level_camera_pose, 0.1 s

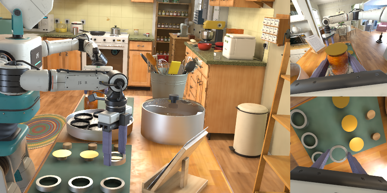R -78 499 1065, 0 100 0, 49 -1 87, 73. L -187 361 1400, 7 34 -94, -100 0 -7, 71. Camera 561, 1 26 97, 100 -5 0
R481625516500600500549499587073 L453590600507534406400500493071

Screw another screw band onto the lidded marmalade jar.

R478615523500600500535500594063 L453590600507534406400500493061
